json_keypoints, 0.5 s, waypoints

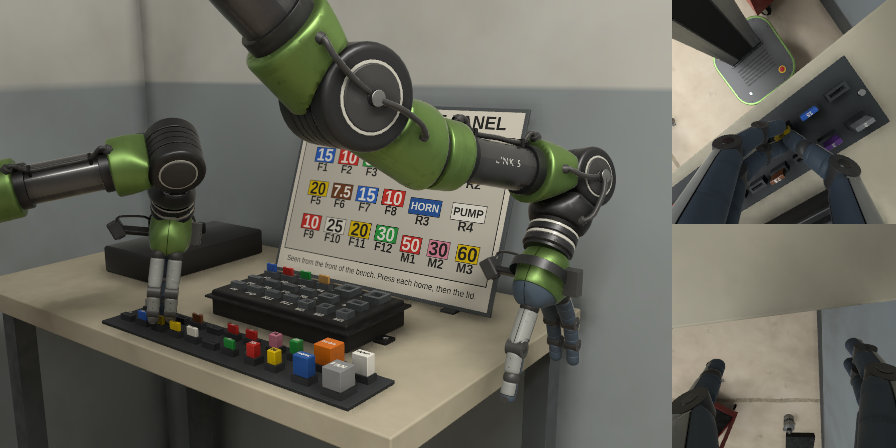R 569 -399 5, 0 0 -100, 100 0 0, 126, tips 0 -75 146, 12 74 147, -12 74 147. L 367 71 29, -18 1 -98, 65 75 -11, 0, tips 0 8 145, 12 -7 147, -12 -2 145. Base. Camera -225 -773 376, 73 64 -22, 66 -75 -1
{"right": {"points": [569.0, -399.3, 125.1, 495.6, -399.2, 5.3, 641.7, -399.2, 5.0], "thumb": [0.0, -74.8, 145.6], "index": [11.5, 73.6, 146.7], "middle": [-11.5, 73.6, 146.7]}, "left": {"points": [388.5, 69.3, 146.8, 373.1, 78.5, 27.7, 360.1, 63.5, 29.9], "thumb": [0.0, 7.6, 144.9], "index": [11.5, -6.9, 146.6], "middle": [-11.5, -1.6, 145.2]}, "base": [0.0, 0.0, 0.000]}

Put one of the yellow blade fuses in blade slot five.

{"right": {"points": [568.8, -399.5, 124.8, 495.5, -399.5, 5.0, 641.6, -399.5, 4.7]}, "left": {"points": [388.2, 68.9, 147.7, 372.7, 78.2, 28.6, 359.7, 63.2, 30.8], "thumb": [0.0, 2.5, 143.4], "index": [11.5, -1.0, 144.3], "middle": [-11.5, 0.0, 144.7]}, "base": [0.7, 0.3, 0.000]}
